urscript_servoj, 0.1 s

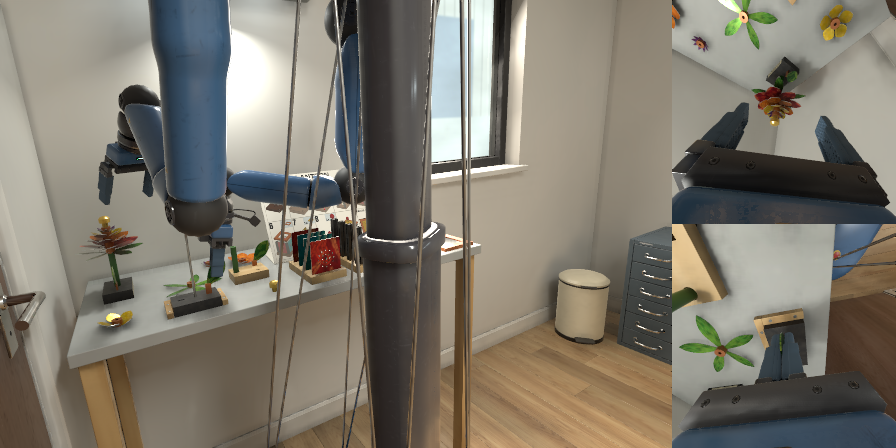R joints -33 -4 106 4 -92 -26, 375 0 79, 9 15 -98, -87 50 0, 5. L joints -19 10 124 -10 -105 14, 527 99 286, 50 0 -86, 0 100 0, 94. Torso joints 832. Base. Camera -355 595 393, 51 -83 -23, -86 -52 -6
servoj([-0.5838, -0.0728, 1.8456, 0.0770, -1.6118, -0.4549]) # right
rq_move(241) # right
servoj([-0.3359, 0.1782, 2.1607, -0.1719, -1.8338, 0.2483]) # left
rq_move(0) # left
set_torso([0.832])
set_base([0.000, 0.000, 0.0000])

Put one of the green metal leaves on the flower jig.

servoj([-0.5836, -0.0740, 1.8301, 0.0769, -1.5946, -0.4563]) # right
rq_move(254) # right
set_base([0.000, 0.000, -0.0002])
